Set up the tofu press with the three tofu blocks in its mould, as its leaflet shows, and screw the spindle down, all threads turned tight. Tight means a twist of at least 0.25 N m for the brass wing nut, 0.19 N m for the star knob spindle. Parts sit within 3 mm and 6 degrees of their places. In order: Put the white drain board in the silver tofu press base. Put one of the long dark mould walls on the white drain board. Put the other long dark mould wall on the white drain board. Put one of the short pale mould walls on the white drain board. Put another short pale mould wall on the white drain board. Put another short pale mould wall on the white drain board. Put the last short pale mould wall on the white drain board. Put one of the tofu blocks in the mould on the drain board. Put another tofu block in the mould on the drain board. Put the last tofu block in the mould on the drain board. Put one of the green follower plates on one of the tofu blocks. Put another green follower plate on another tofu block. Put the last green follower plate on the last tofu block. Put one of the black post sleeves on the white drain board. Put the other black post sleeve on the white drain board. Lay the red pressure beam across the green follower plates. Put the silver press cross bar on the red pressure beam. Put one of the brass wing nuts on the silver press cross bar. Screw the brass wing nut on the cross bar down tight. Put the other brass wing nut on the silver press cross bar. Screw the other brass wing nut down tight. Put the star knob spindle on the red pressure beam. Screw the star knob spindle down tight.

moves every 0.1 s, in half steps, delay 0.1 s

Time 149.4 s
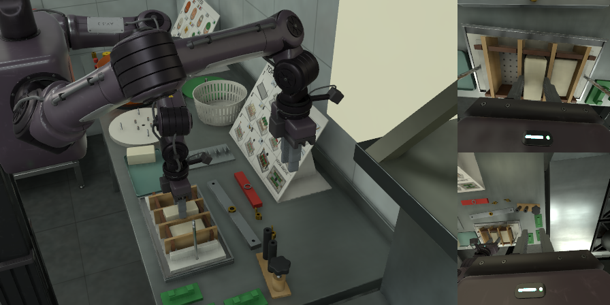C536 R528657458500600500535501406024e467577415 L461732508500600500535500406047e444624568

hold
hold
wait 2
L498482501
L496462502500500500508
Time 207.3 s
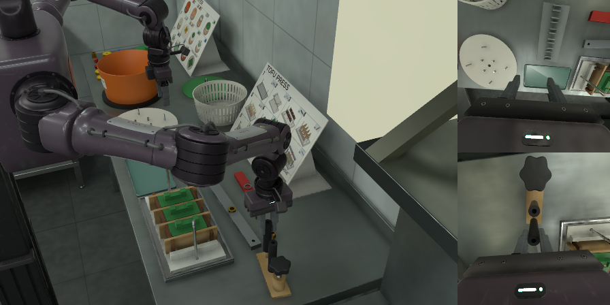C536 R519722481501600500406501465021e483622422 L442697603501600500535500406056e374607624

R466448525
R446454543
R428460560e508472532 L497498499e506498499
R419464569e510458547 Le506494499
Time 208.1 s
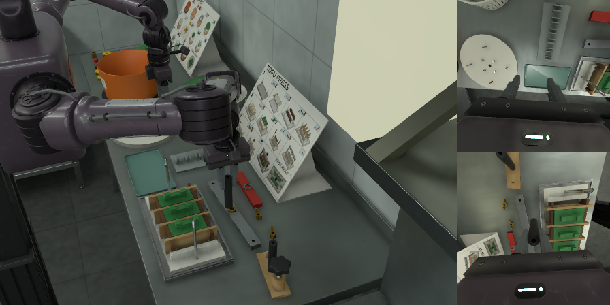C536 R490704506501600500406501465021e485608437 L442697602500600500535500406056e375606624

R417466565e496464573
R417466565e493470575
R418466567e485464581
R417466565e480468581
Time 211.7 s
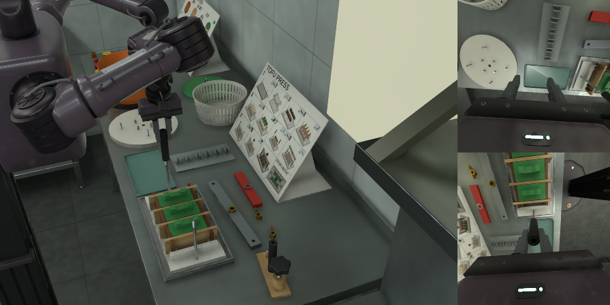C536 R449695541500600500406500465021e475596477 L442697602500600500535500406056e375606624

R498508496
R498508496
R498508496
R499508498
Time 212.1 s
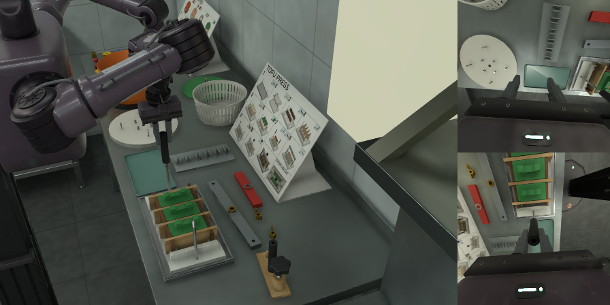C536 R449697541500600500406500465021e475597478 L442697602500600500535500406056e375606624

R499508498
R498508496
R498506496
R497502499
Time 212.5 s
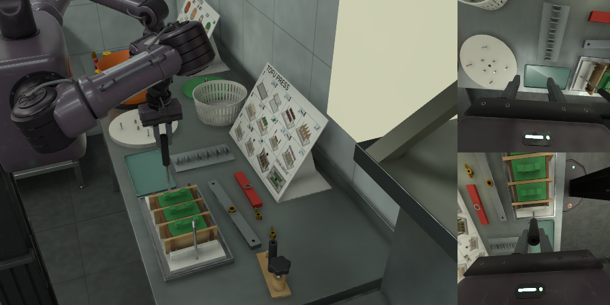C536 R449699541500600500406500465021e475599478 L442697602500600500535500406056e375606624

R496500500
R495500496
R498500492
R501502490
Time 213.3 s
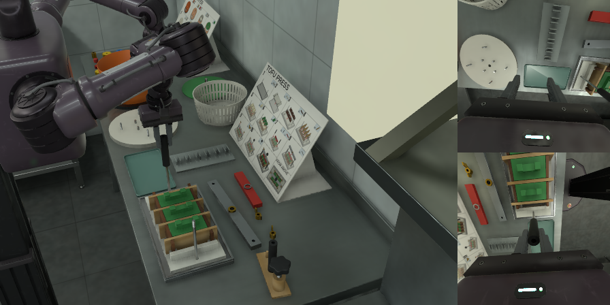C536 R449699541499600500406499465021e476599478 L442696602501600500535500406056e375606624

R496506500
R494506497
R494508494
R498512496
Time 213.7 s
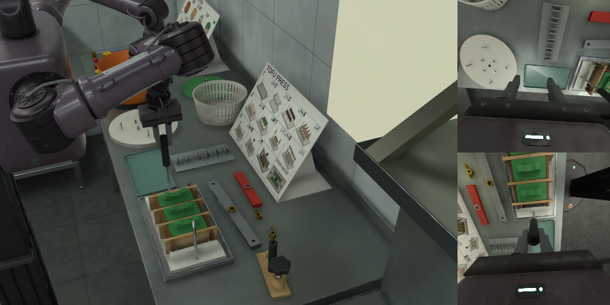C536 R449699541501600500406501466021e475599479 L442697602500600500535500406056e375606624

R499498498500500500500
hold
hold
hold
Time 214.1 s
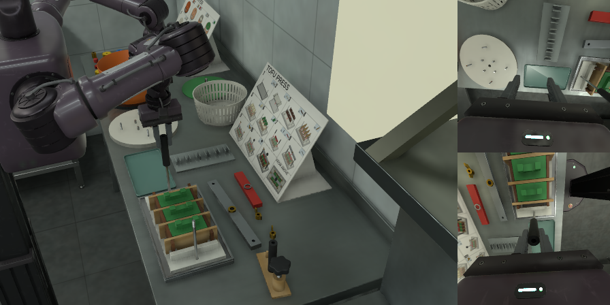C536 R449699541500600500406500466021e475599479 L442697602500600500535500406056e375606624

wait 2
R498498496
R498496496
R498494496
R498498496
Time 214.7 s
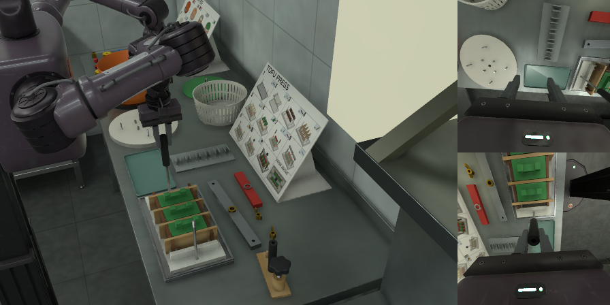C536 R449698541501600500406501466021e475599478 L442697602500600500535500406056e375606624

R498502496
R497502499
R496502500
R495502496
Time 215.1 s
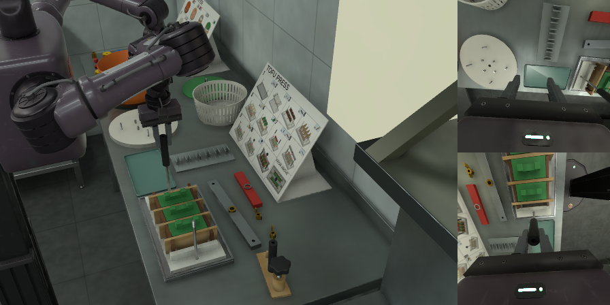C536 R448699541501600500406501466021e475599479 L442697602500600500535500406056e375606624

R495502491
R500502491
R502502492
R504500495
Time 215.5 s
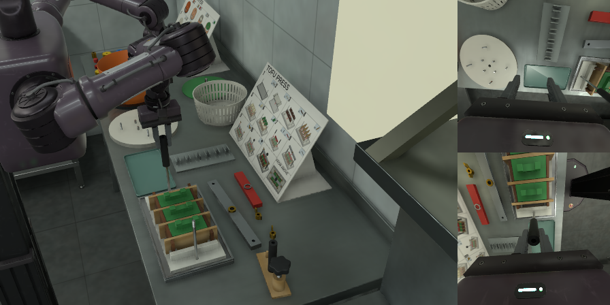C536 R449699541501600501406501465021e476599478 L442697602500600500535500406056e375606624

R502500499
R498502501
R494502501
R494500497
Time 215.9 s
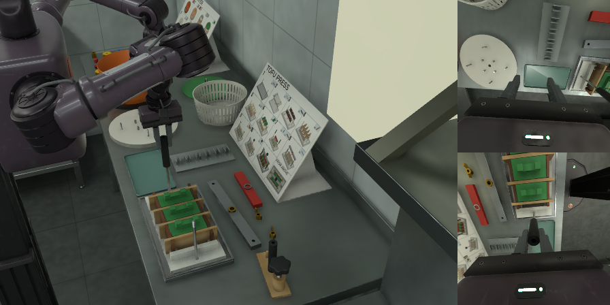C536 R449700541501600500406501466021e475600479 L442697602500600500535500406056e375606624

R496500493
R499504494
R500506496
hold
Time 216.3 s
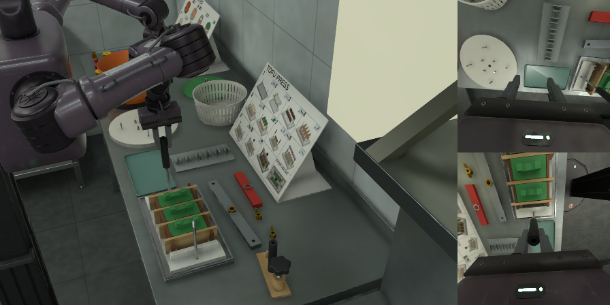C536 R449701541501600501406501466021e476600479 L442697602500600500535500406056e375606624

hold
R498502496
R498512496
R501524497
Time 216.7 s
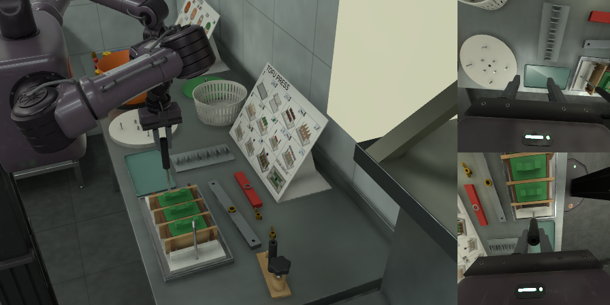C536 R449702541501600500406501466021e476601479 L442697602500600500535500406056e375606624

R501536497
R498546496
R498550496
R498550496e495526516
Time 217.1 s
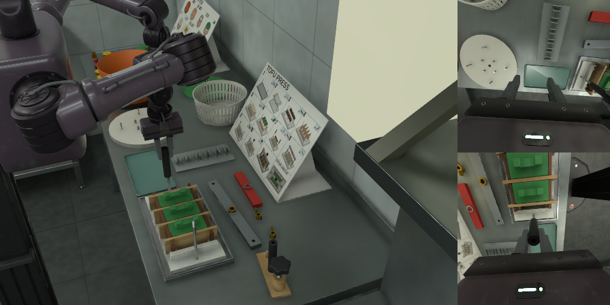C536 R449712541500600500406501466021e476607481 L442697602500600500535500406056e375606624

R498550496
R498548496
R500542496
R500536496
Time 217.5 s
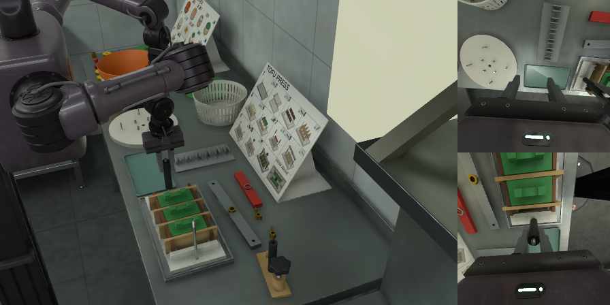C536 R449723541501600500406501466021e475613484 L442697602500600500535500406056e375606624

R498526496
R498516496
R500510496
R498506496
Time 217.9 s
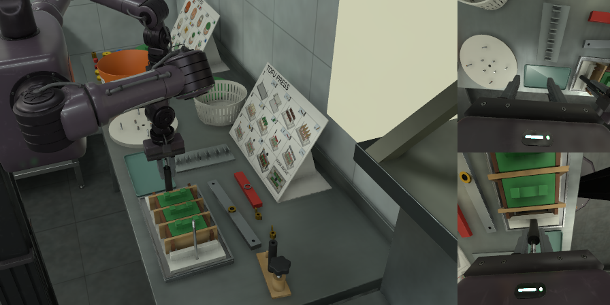C536 R449728541501600500406501466021e475616485 L442697602500600500535500406056e375606624

R498502496
hold
hold
R498500496500500500513
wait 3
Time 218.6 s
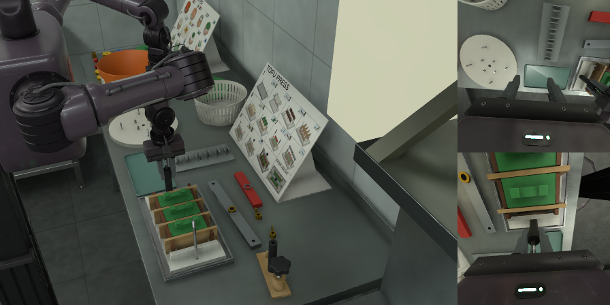C536 R449728541501600500406501466026e475617485 L442697602500600500535500406056e375606624

hold
hold
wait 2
R501482497
R501464497
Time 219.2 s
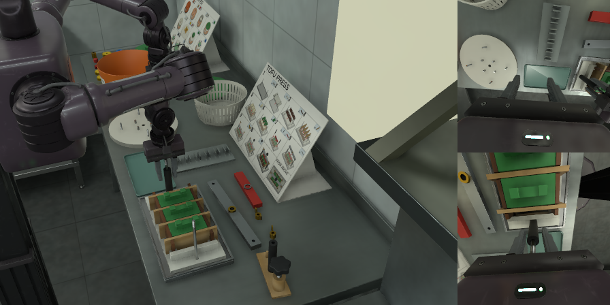C536 R449727541501600500406501465034e475616485 L442697602500600500535500406056e375606624

R500446496e502466492
R502434495500500500504e504456486
R510426485e507452476
R522424474e511452462
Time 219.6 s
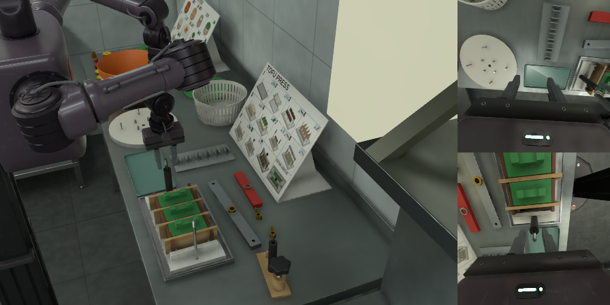C536 R450713539501600500406501466034e476607480 L442697602500600500535500406056e375606624

R539426458e517450443
R553432446
R562452434
R570474428
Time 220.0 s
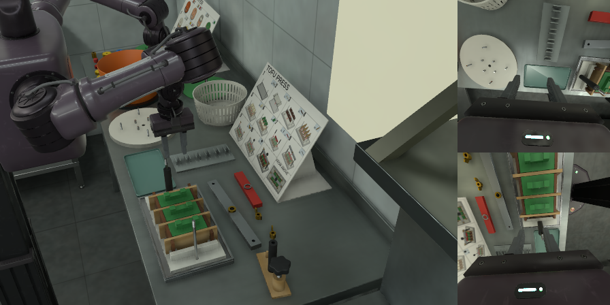C536 R461699528501600500406501466038e481597464 L442697602500600500535500406056e375606624

R577488424
R578496421e506488419
R579500419e501490422
R577498420e499496423
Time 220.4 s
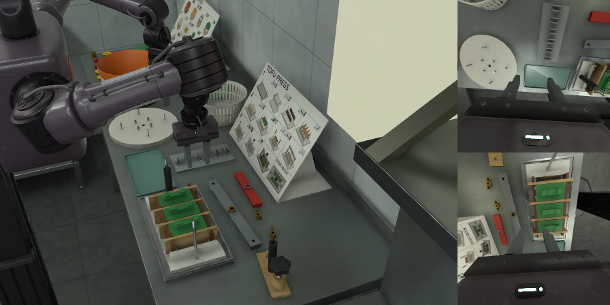C536 R479698511500600500406501466038e482594445 L442697602500600500535500406056e375606624

R579498419e496498429
R581500419e493500440
R581510422e495510444
R577520424e498530446
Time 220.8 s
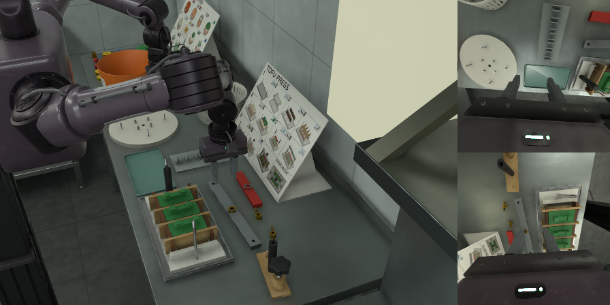C536 R497698494500600500406500465038e481595429 L442697602500600500535500406056e375606624

R572534427e501542456
R568548429e503552464
R566556432e504548478
R564558433e504552482
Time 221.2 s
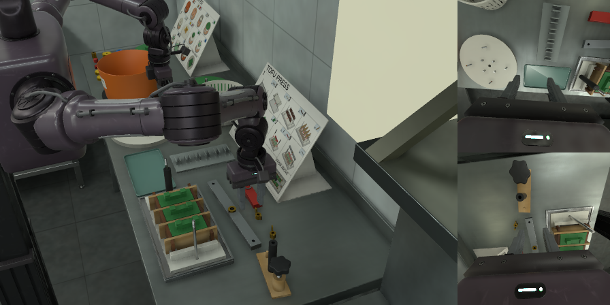C536 R513709478500600500406500466038e481605420 L442697602500600500535500406056e375606624

R554554444500500500500
R540550456
R525538475
R509524491
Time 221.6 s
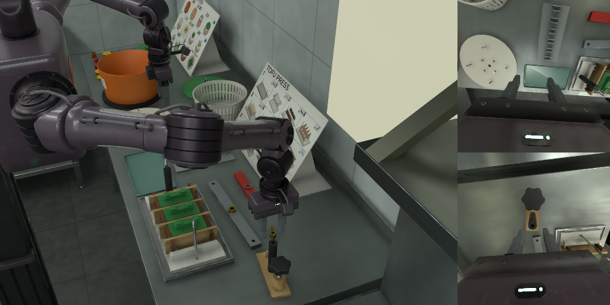C536 R523720469500600500406500465038e482612419 L443697602500600500535500406056e375606624

R499510498
hold
R497498499
hold
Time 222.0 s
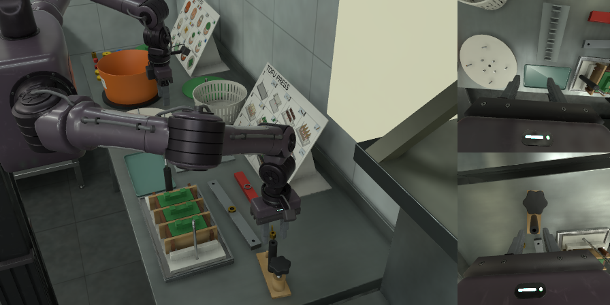C536 R523721469500600500406500466038e482613419 L442697602500600500535500406056e375606624

hold
hold
hold
R496498502
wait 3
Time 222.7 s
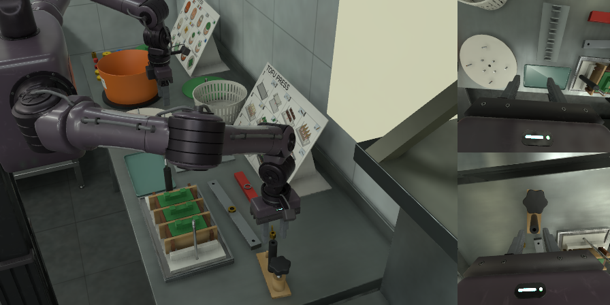C536 R523721469500600500406500466038e482613419 L442697602500600500535500406056e375606624

R497506499500504500500
R497514499500510500500
R496524500500512500500
R496530500500510500500
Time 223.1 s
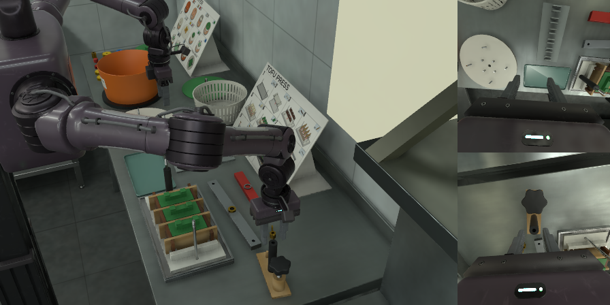C536 R522724469500600500405500470038e482615420 L442697602500600500535500406056e375606624

R497532499
R497532499
R497524499
R499516498
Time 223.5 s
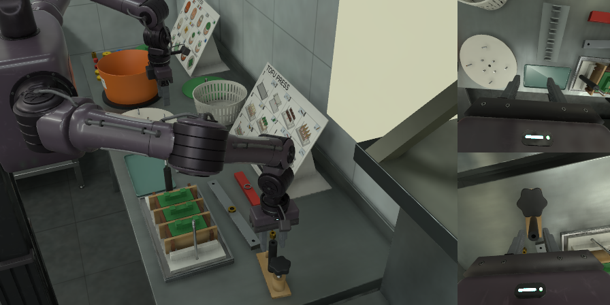C536 R522731469500600500404500473038e483619422 L442697602500600500535500406056e375606624

hold
hold
R497498499499500498472
hold
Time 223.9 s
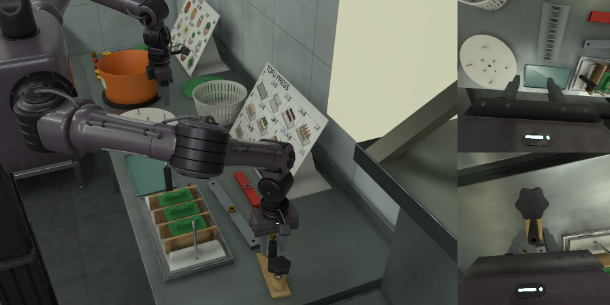C536 R522732469500600500404500473038e483619422 L442697602500600500535500406056e375606624

hold
hold
hold
hold
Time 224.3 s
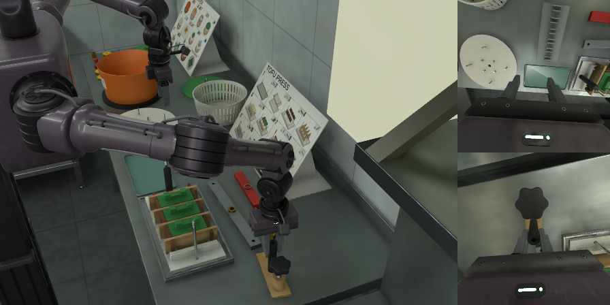C536 R522733469500600499404500473021e483619422 L442697602500600500535500406056e375606624

hold
hold
R499482498
R499464498
R496448497
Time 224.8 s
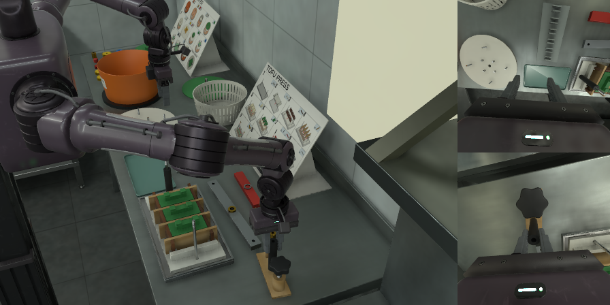C536 R522729469500600500404500473021e483618421 L442697602500600500535500406056e375606624

R492440498e495470491
R478436501e492466486
R461436503500498500500e489466479
R439438506
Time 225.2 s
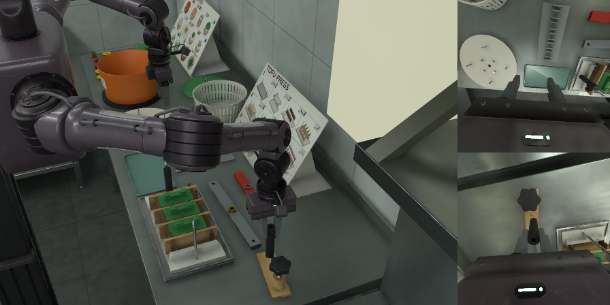C536 R518715470501600500404501473021e480610416 L442697602500600500535500406056e375606624

R420442507501496502500
R409444508
R406444508500496500500
R406444508498494501500
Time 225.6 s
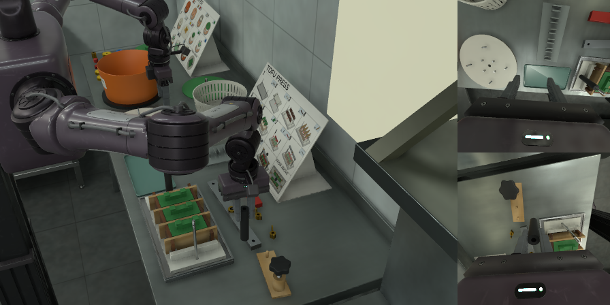C536 R499702472501600500405501470021e475606407 L442697602500600500535500406056e375606624

R405444510499494503500
R408446511501496502500e488476491
R413450508501496502500e487460498
R432466505e492464507
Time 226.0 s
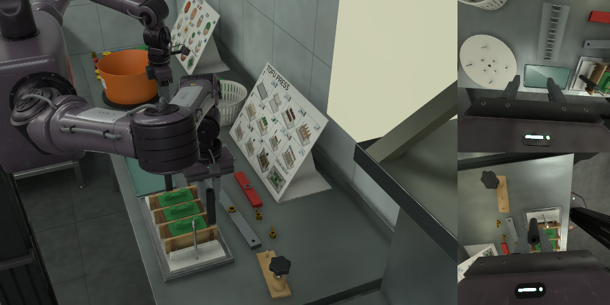C536 R479691474501600500406501466021e471600404 L442697602500600500535500406056e375606624

R452484503
R474500503
R493512499500498500500
R499516498
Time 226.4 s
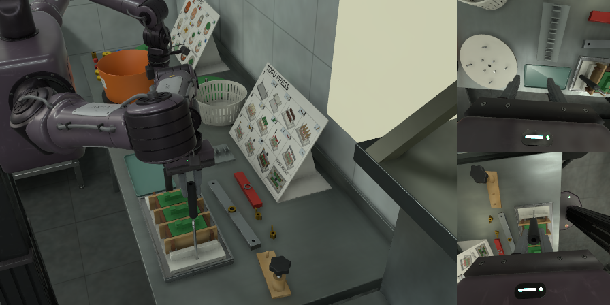C536 R473690475500600500406500466021e472598405 L442697602500600500535500406056e375606624

R497512499
R497504499
hold
hold
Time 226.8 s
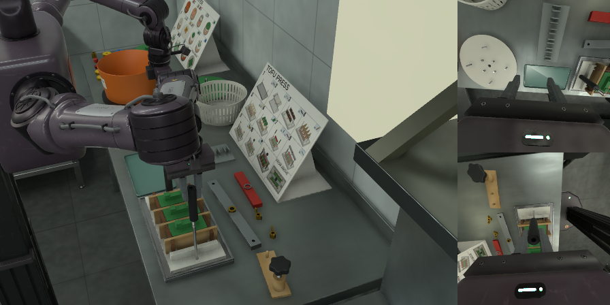C536 R473692475500600500406500465021e472599405 L442697602500600500535500406056e375606624

hold
R499500498
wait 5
R497500499
R496500502
R496504502
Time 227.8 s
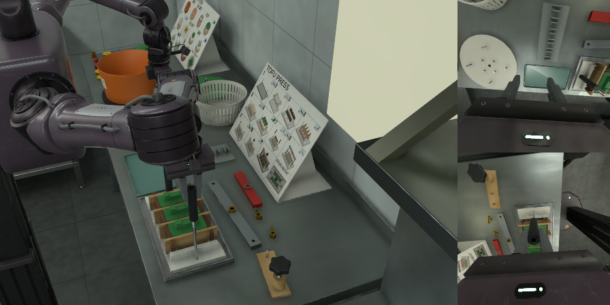C536 R473692475500600500406500465021e472599406 L442697602500600500535500406056e375606624

R496508500
R496510497
R498508496
R499508498
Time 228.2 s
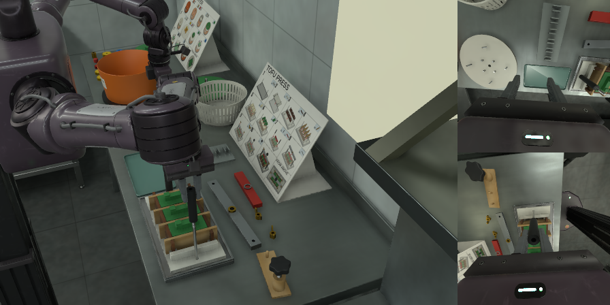C536 R473694475500600500406500465021e473600406 L442697602500600500535500406056e375606624

R499510498
R499510498
R496508497
R496508497
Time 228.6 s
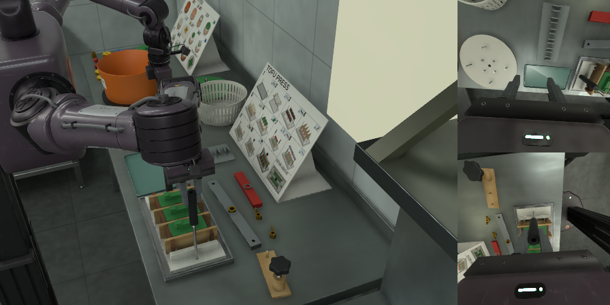C536 R473696475500600500406500465021e474601407 L442697602500600500535500406056e375606624

R497510499
R499510498
R499508498
R496504500
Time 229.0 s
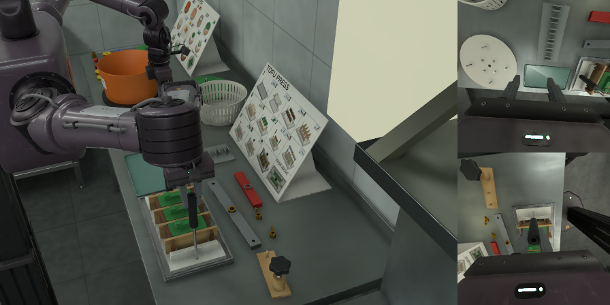C536 R473698475500600500406500465021e474602407 L442697602500600500535500406056e375606624

R495502503
R496500500
R495500496
R498502492
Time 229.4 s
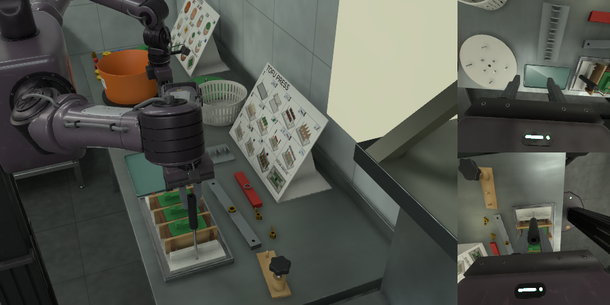C536 R472699476501600500406501465021e474602407 L442697602500600500535500406056e375606624

R502502492
R503502496
R503502501
R499502503
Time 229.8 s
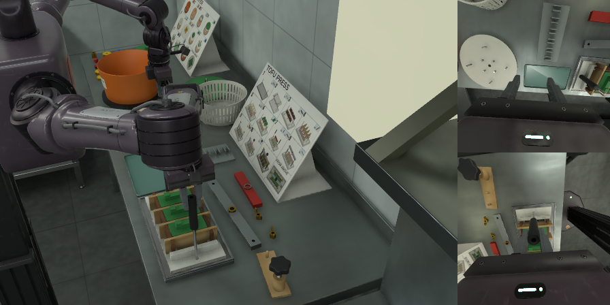C536 R473699475500600500406500465021e474602407 L442697602500600500535500406056e375606624

R495500503
R493500499
R494500494
R497504495
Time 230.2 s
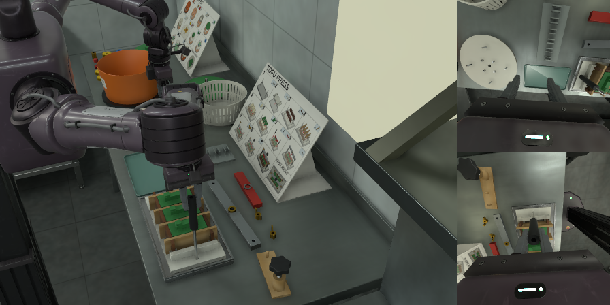C536 R472700475501600500406501465021e474602407 L442697602500600500535500406056e375606624

R499506498
R499506498
R499502498
hold
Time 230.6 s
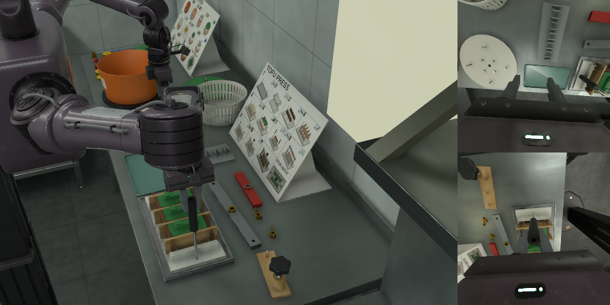C536 R473701475500600500406500465021e475603407 L442697602500600500535500406056e375606624

hold
R499510498
R499526498e507504510
R499538498
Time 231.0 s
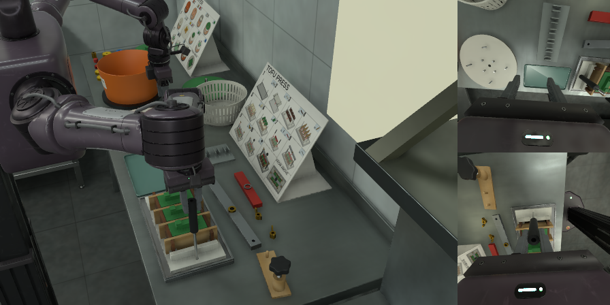C536 R473704475500600500406500465021e475604408 L442697602500600500535500406056e375606624

R499544498
R499550498e512534514
R497550499e510544506
R497550499
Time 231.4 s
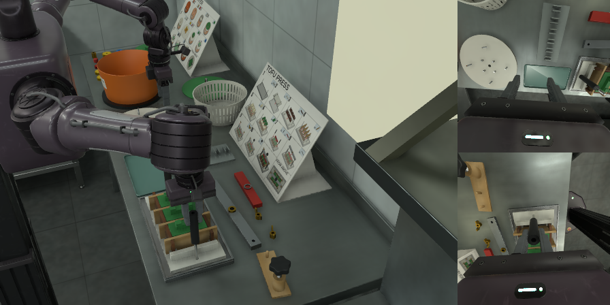C536 R473715475500600500406500465021e478611411 L442697602500600500535500406056e375606624

R498548496
R498544496
R499536498
R499524498
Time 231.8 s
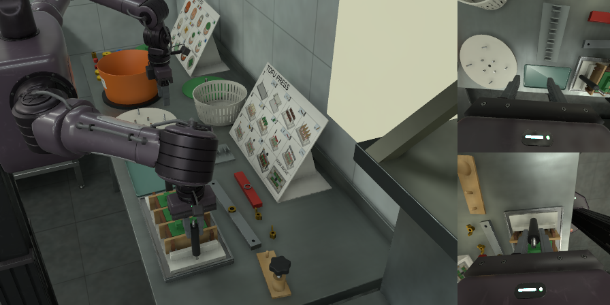C536 R473725475500600500406500465021e479616413 L442697602500600500535500406056e375606624

R499516498
R498510496e499518498 Le504498500
R498506496e496520493
R499502498
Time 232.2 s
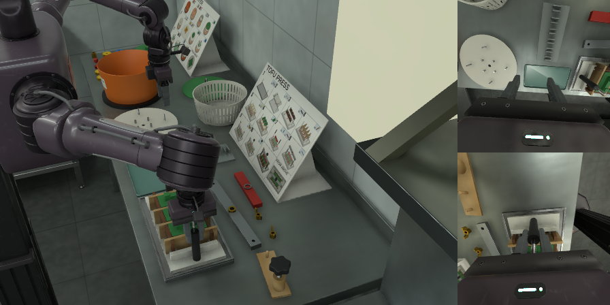C536 R473728475500600500406500465021e479620412 L442697602500600500535500406056e375606624

hold
hold
R499500498500500500513
hold
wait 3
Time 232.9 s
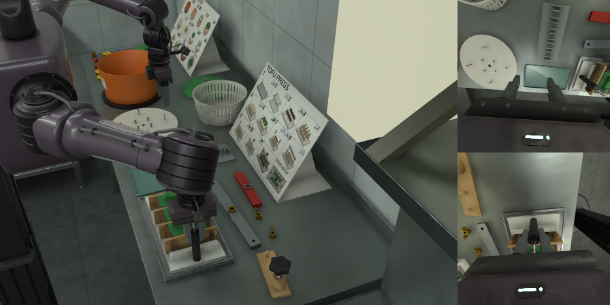C536 R473728475500600500406500465026e479620412 L442697602500600500535500406056e375606624

hold
hold
hold
R496482497 L517512486500486500486
R497466499 L539526472500472500500
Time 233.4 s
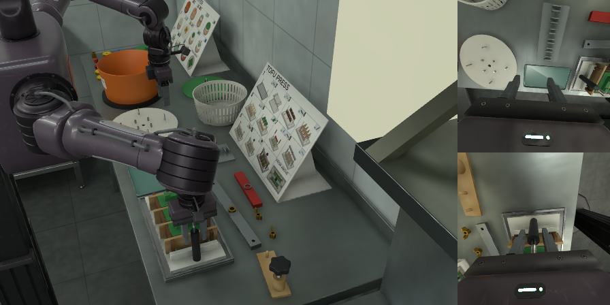C536 R473728475500600500406500465034e479619412 L443697602500600500536500407056e377606624

R501452497 L559536459500460500500
R503440496500496500500 L573544449500450500500
R507430492500484500500 L577550445502446499500
R514424488500468500500 L576550443502444499500
